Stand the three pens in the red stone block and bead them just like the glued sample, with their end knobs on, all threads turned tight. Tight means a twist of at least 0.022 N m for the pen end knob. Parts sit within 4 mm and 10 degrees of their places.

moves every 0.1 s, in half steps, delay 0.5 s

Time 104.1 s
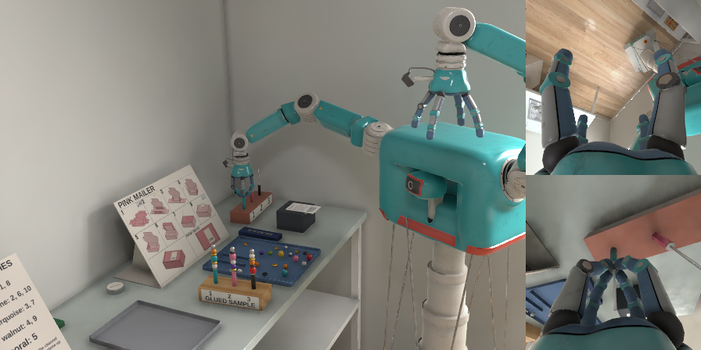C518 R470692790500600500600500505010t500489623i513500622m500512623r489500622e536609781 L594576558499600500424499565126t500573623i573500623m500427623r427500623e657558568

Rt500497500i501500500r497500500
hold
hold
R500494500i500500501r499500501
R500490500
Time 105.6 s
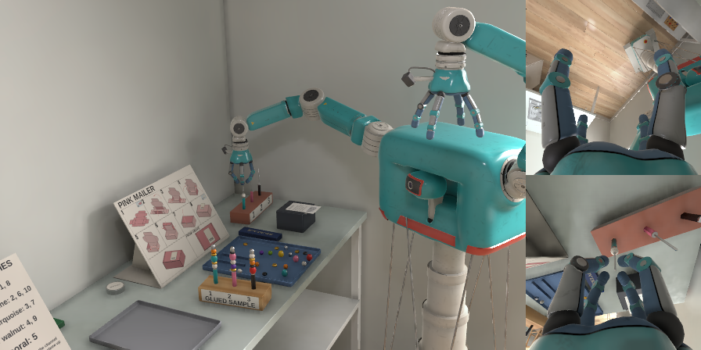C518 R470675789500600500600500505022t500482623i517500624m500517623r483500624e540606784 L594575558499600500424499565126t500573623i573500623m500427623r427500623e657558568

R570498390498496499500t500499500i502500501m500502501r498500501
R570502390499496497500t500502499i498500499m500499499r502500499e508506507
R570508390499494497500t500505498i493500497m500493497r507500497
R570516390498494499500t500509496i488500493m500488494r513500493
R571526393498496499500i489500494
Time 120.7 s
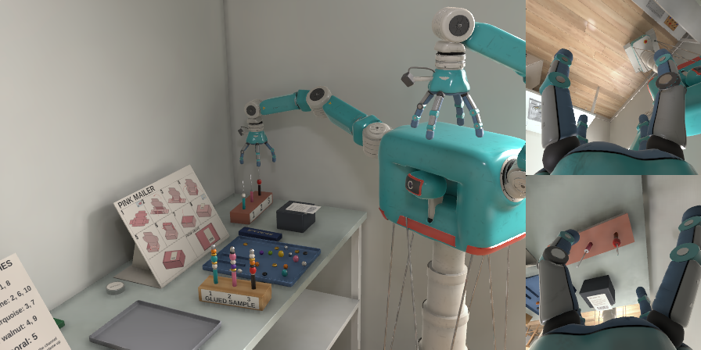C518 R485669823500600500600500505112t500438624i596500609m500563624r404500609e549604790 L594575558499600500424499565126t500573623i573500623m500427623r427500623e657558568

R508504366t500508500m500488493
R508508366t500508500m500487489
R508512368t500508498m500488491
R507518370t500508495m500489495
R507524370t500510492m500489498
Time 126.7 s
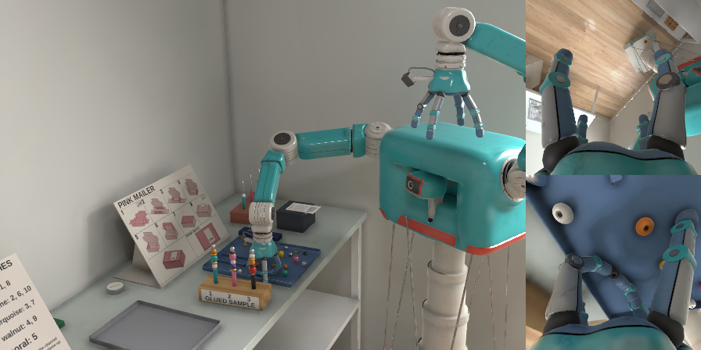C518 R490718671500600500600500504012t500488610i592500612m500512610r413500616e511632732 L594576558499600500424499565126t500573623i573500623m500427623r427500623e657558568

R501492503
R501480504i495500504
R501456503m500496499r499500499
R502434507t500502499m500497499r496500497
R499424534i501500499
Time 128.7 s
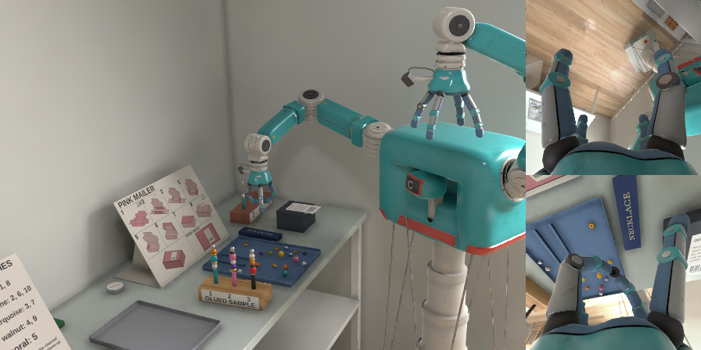C518 R488679736500600500600500505011t500488611i588500616m500512611r414500616e537606782 L594575558499600500424499565126t500573623i573500623m500427623r427500623e657558568

R495492637
R495494637
R495496637
R495498635
R495498629
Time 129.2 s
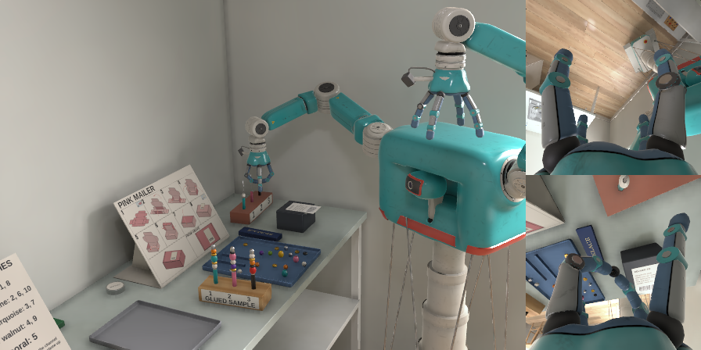C518 R487674773500600500600500504011t500488611i588500616m500512611r414500616e554601792 L594576558499600500424499565126t500573623i573500623m500427623r427500623e657558568

R495498618
R495496587
R497496554
R499498527
R501498509
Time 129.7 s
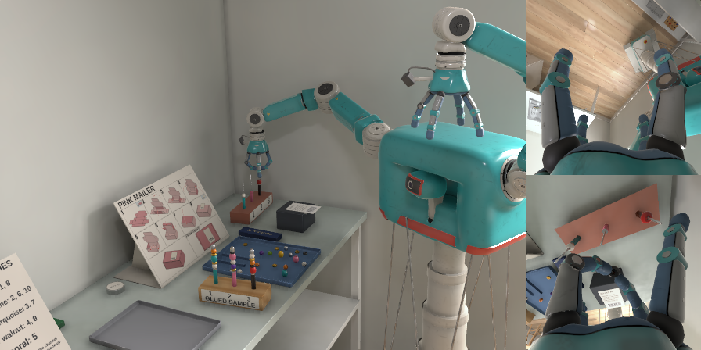C518 R486673810500600500600500504011t500488611i588500616m500512611r414500616e555601792 L594575558499600500424499565126t500573623i573500623m500427623r427500623e657558568

hold
hold
hold
hold
hold
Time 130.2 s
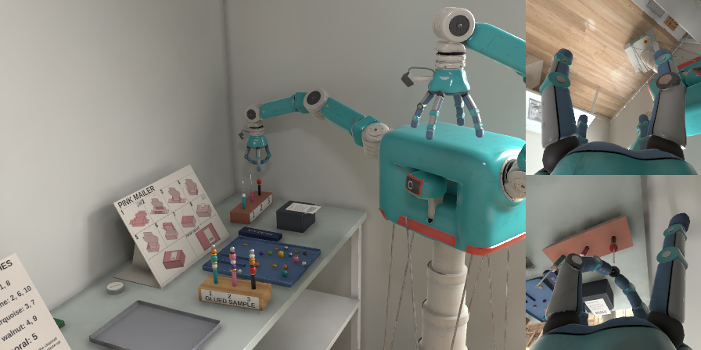C518 R485673827500600500600500505011t500488611i588500616m500512611r414500616e546607789 L594575558499600500424499565126t500573623i573500623m500427623r427500623e657558568

R503508499
R503518497
R503520497
R501518496
R501514498
R502510501
R501504503i503500498m500498499
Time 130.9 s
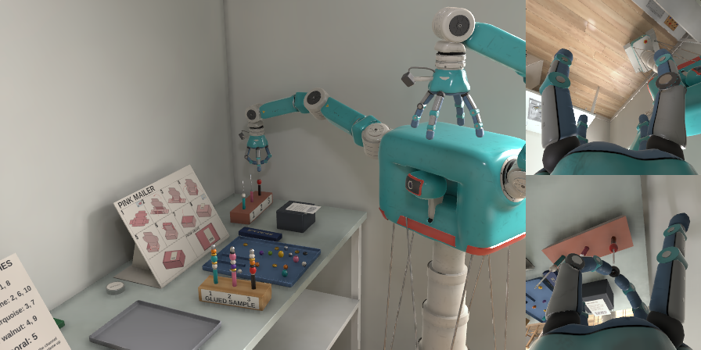C518 R486674826500600500600500505011t500488611i588500616m500512611r414500616e546606789 L594575558499600500424499565126t500573623i573500623m500427623r427500623e657558568

Rm500498499
R500498500t500503501i508500493m500497501r490500492
Rm500497502
Rt500503501i506500495m500497501
Rt500504501m500495501
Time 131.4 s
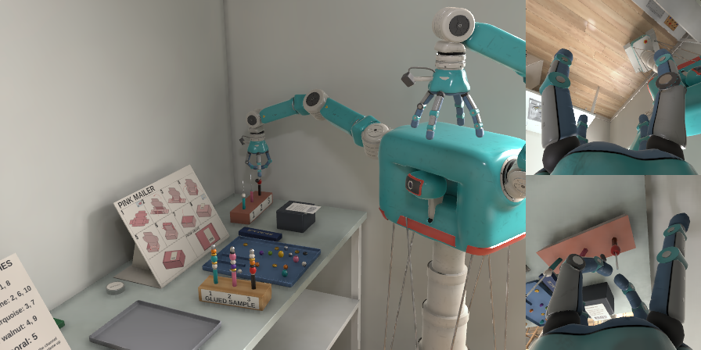C518 R486679826500600500600500505008t500489610i588500616m500511610r414500616e545607789 L594576558499600500424499565126t500573623i573500623m500427623r427500623e657558568

R502500501t500504501m500495500
R502508501t500501500m500499499
R501510503t500503498i499500500m500495497r501500501
R500506500i497500502r503500503
Rt500503498i497500503m500495497r504500503
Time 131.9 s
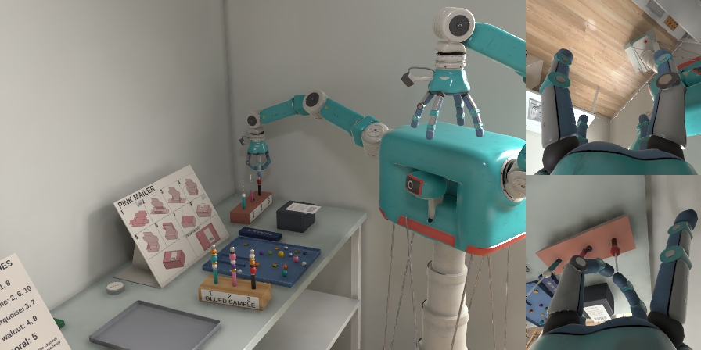C518 R486679826500600500600500505002t500492611i592500612m500508611r405500610e545607788 L594576558499600500424499565126t500573623i573500623m500427623r427500623e657558568

Ri496500503r504500503
Ri495500504r503500502
Rr505500503
Ri496500503r505500503
Rt500500499i499500501m500499498r502500502
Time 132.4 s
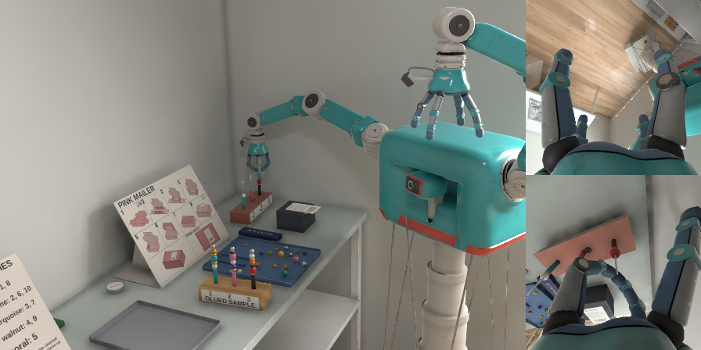C518 R486681826500600500600500505000t500495611i594500610m500504611r405500609e544608788 L594575558499600500424499565126t500573623i573500623m500427623r427500623e657558568

Rt500494500i503500497m500505500r496500498
R502496501t500489501i508500494m500512500r492500494
R502494501t500489501i508500494m500512500r493500494
R500480500t500493500
R500462500
R499452496499494502500t500499499r498500498
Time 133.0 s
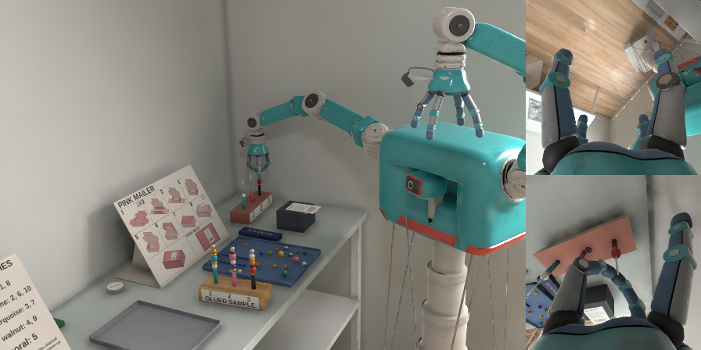C518 R486681826500600500600500505000t500495611i588500615m500505611r412500615e544608788 L594576558499600500424499565126t500573623i573500623m500427623r427500623e657558568

R499450491501486503500
R496462480501472503500m500501500
R494478468503456505500r498500498
R494496462504446508500
R497506463504440508500r498500498
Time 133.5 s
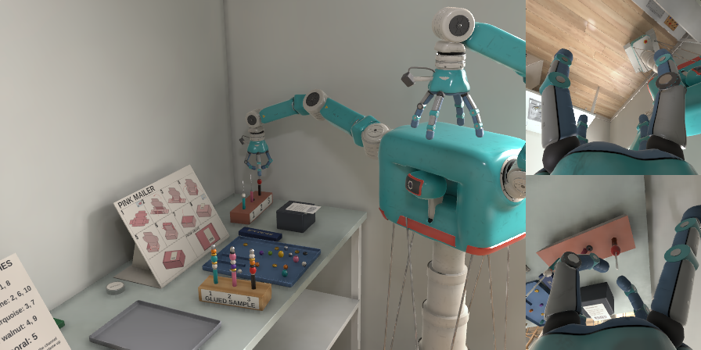C518 R486677826500600500600500505020t500483612i596500609m500516611r407500611e546607789 L594576558499600500424499565126t500573623i573500623m500427623r427500623e657558568

R502516469501436509500r498500498
R506524475499436508500r498500498
R515534480499436508500
R522546484499436510500
R528564490497438509500e517510512
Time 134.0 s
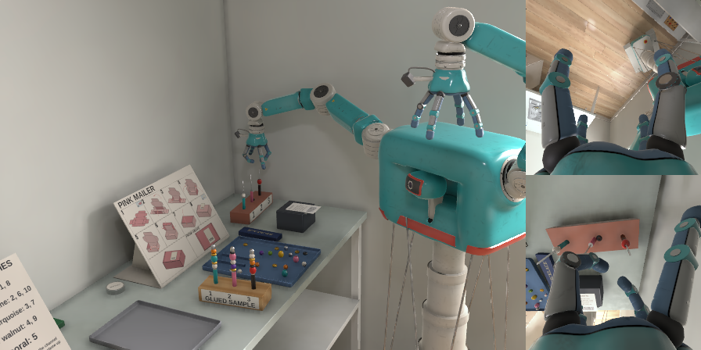C518 R484670819495600502594504535022t500483611i596500609m500518611r408500612e552602791 L594576558499600500424499565126t500573623i573500623m500427623r427500623e657558568

R535582497496438507500
R540594500496442507500
R542596506496450507500
R534574505496462505500e468510487
R522546505499476504500
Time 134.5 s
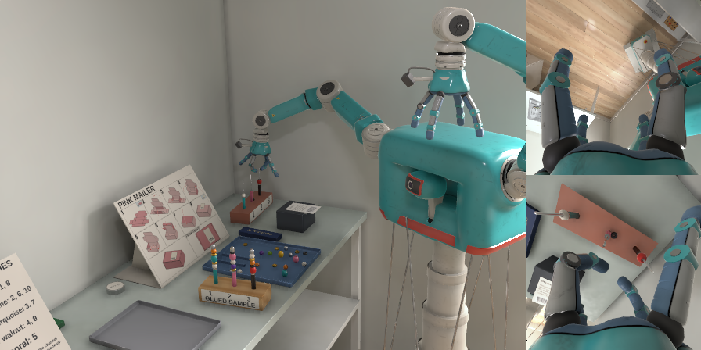C518 R486678813487599498556509582022t500482611i596500609m500518611r410500614e558600794 L594576558499600500424499565126t500573623i573500623m500427623r427500623e657558568

R513524504500488500500
R504506501
R502498501500498500500
hold
hold
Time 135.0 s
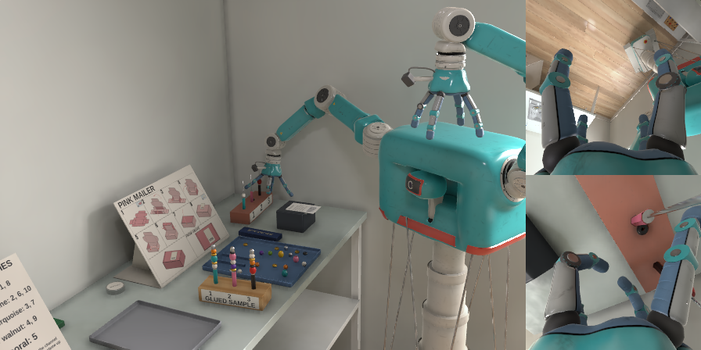C518 R495702812484598487511515598022t500482611i596500609m500518611r410500614e555605794 L594575558499600500424499565126t500573623i573500623m500427623r427500623e657558568

hold
hold
R501510496497496501500
R502520494497492503500
R499524496497490503500
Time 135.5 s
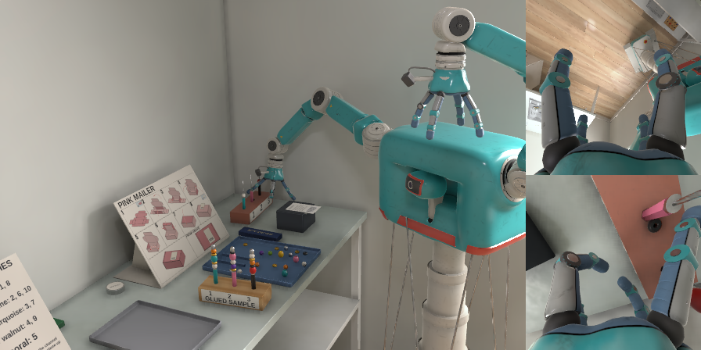C518 R497705813485598486505515599022t500482611i596500609m500518611r410500614e553605793 L594575558499600500424499565126t500573623i573500623m500427623r427500623e657558568

R501522496497492503500
R505516497
R509508499
R513502500
R514498502
R514498502i501500499
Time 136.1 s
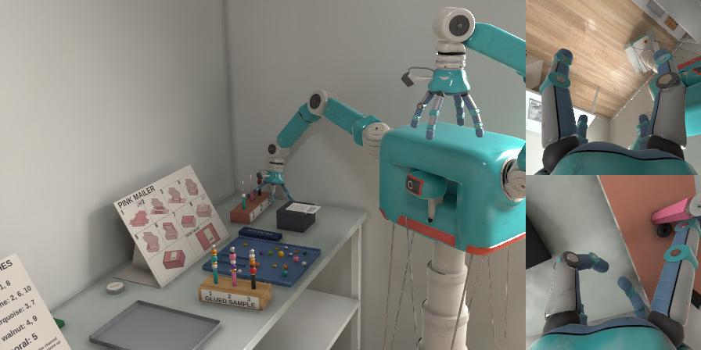C518 R497709811484597483499517599022t500482611i596500609m500518611r410500614e550607792 L594575558499600500424499565126t500573623i573500623m500427623r427500623e657558568

R516498503
R516498501
R515498499e503492497
R513496500
R516498501
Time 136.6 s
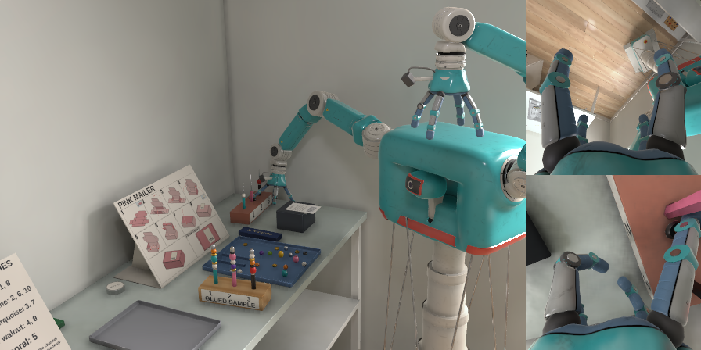C518 R500711811483597483499517598022t500482611i596500609m500518611r410500614e549607791 L594575558499600500424499565126t500573623i573500623m500427623r427500623e657558568

R515498501
R515498501
R510492501
R506488502
R501480503
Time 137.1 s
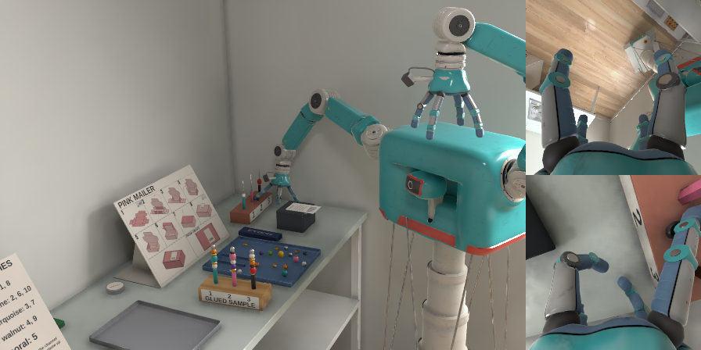C518 R503711811483597483499517598022t500482611i596500609m500518611r410500614e551606792 L594576558499600500424499565126t500573623i573500623m500427623r427500623e657558568

R499476504
R499484504
hold
hold
hold
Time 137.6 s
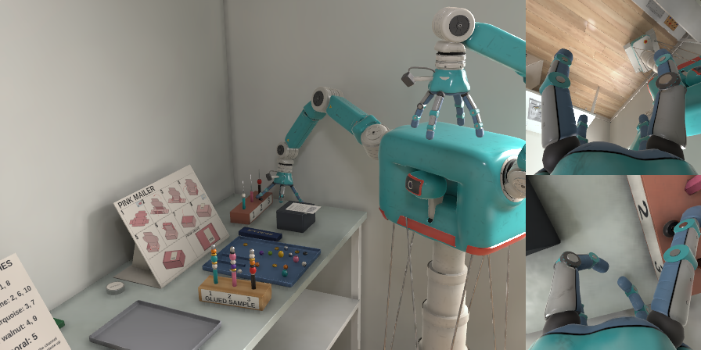C518 R506710812483597483498517598022t500482611i595500609m500518611r410500614e553604793 L594575558499600500424499565126t500573623i573500623m500427623r427500623e657558568

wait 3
R494490500502502501500
R487482500506506502500
R479476501509512503500
R466472499511514504500
R458474499511516504500
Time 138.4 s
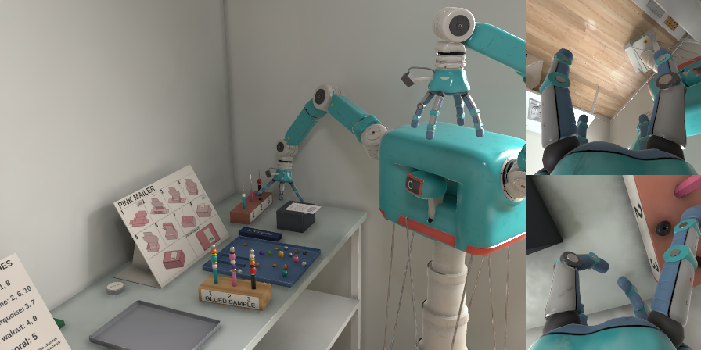C518 R506707812483597483499517598022t500482611i595500609m500518611r410500614e555603793 L594575558499600500424499565126t500573623i573500623m500427623r427500623e657558568

R454478498513516504500
R455486496513516504500
R457492496511514504500
R465496497508512503500
R478498497506508502500
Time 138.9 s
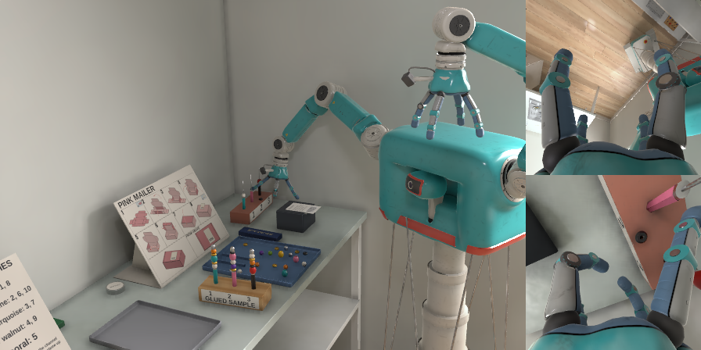C518 R499702813480598491507510599022t500482611i595500609m500518611r410500614e556600793 L594575558499600500424499565126t500573623i573500623m500427623r427500623e657558568

R490498499
hold
hold
hold
hold
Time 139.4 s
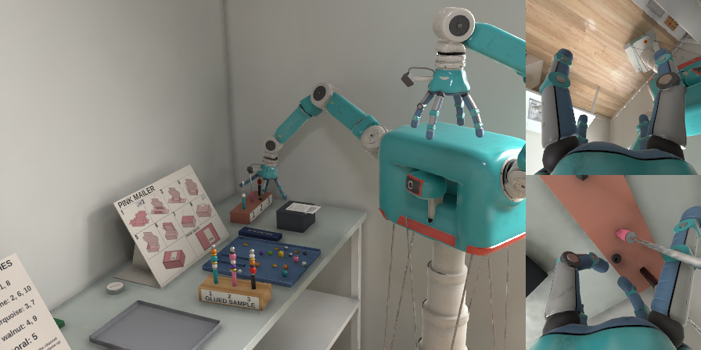C518 R488700812477597504520501598022t500482611i595500609m500518611r410500614e553601791 L594576558499600500424499565126t500573623i573500623m500427623r427500623e657558568

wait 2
R497512501
R493524502
R491530503
R492528504
R495522503
R499514502t500504500i501500499m500496500r494500495
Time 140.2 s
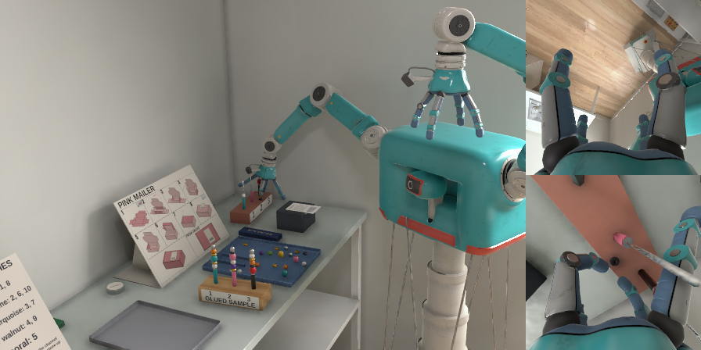C518 R488700812477597505520500598022t500482611i595500609m500518611r410500614e552601791 L594575558499600500424499565126t500573623i573500623m500427623r427500623e657558568

Rt500505500m500495500
hold
R501504498t500503501m500496501
Rt500499500m500500501
Rt500501499i500500499m500497498r501500500
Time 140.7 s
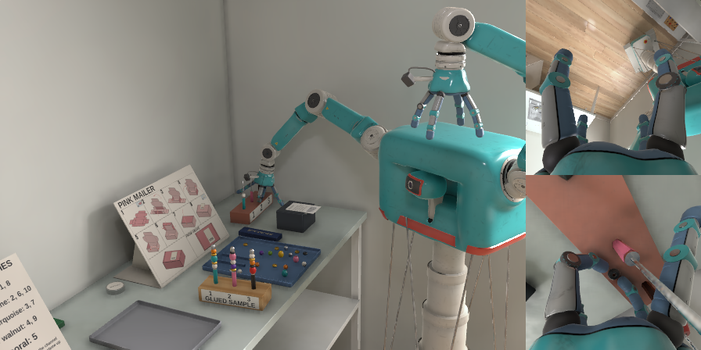C518 R485708813477597505520500598021t500483610i595500609m500517610r410500614e548607790 L594576558499600500424499565126t500573623i573500623m500427623r427500623e657558568

Ri497500502m500496497r504500503
Rt500502499i495500504r505500505
Ri496500503r504500503
Ri498500502r503500502
Rr503500502
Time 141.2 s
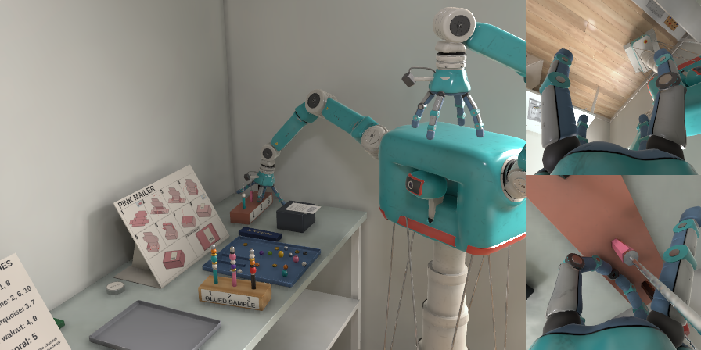C518 R486708813476597505520500598013t500487610i595500610m500513611r404500609e547607790 L594576558499600500424499565126t500573623i573500623m500427623r427500623e657558568

R503500499m500497499r504500503
R503494499t500501500
R503484499m500498500r502500501
R503474499r499500499
R504472499i501500499
R504482499i502500499r499500499
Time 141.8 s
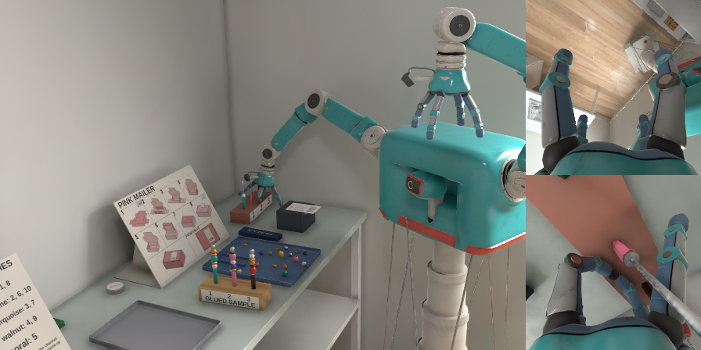C518 R485708813476597505520500598012t500488609i587500616m500513609r412500615e547607790 L594576558499600500424499565126t500573623i573500623m500427623r427500623e657558568

R502492501t500501500
hold
Ri501500499
Rt500502499
hold
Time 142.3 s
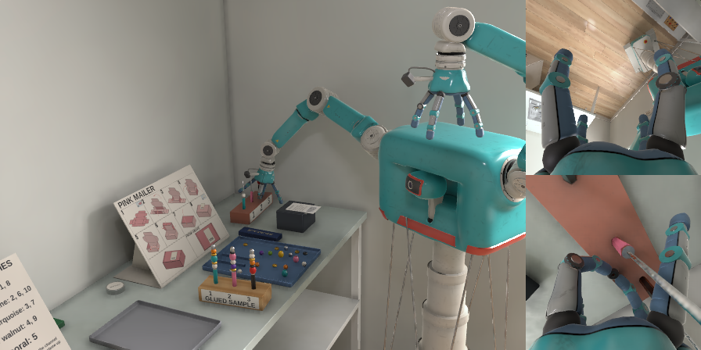C518 R486704812477597505520500598012t500487610i588500616m500513610r414500617e550604790 L594575558499600500424499565126t500573623i573500623m500427623r427500623e657558568

hold
R504482499m500497499
R509462499
R516436497
R520418496
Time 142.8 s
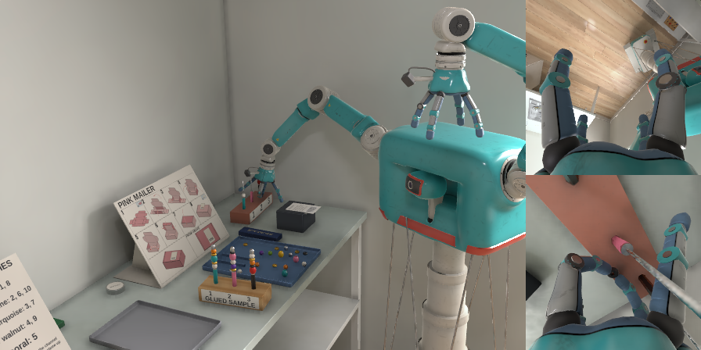C518 R486703812477597505520500598012t500487611i588500615m500513610r414500616e550604790 L594575558499600500424499565126t500573623i573500623m500427623r427500623e657558568

R520408498
R515408499
R504416506499500497500
R493430521498500493500
R480460548496500486500
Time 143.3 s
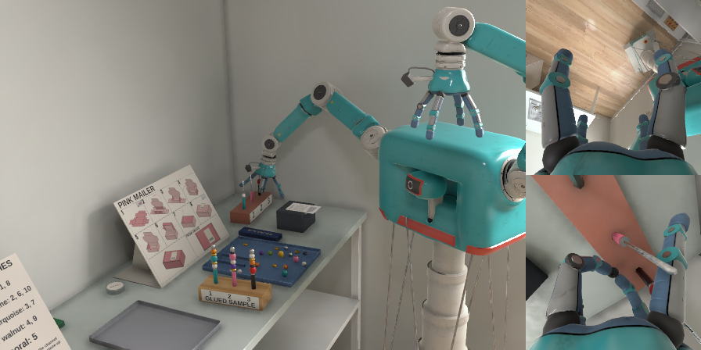C518 R488696812477597505520500598012t500487611i588500616m500513611r414500616e554599791 L594575558499600500424499565126t500573623i573500623m500427623r427500623e657558568

R471490568496500480500
R471504564496500482500
R478504548498500487500
R491498527500500494500
hold
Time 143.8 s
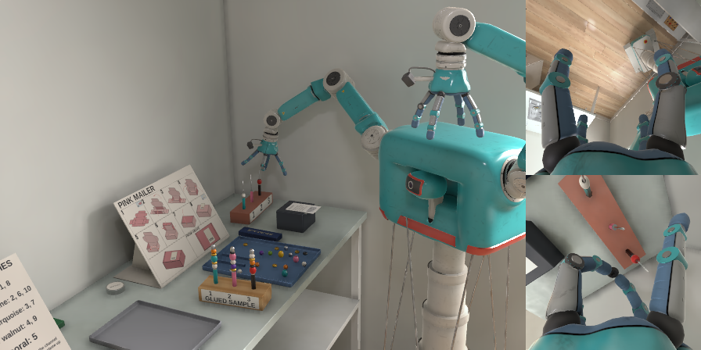C518 R490673814479598505520500598012t500487611i588500616m500513611r414500616e564590790 L594576558499600500424499565126t500573623i573500623m500427623r427500623e657558568

hold
hold
R499498502
hold
hold
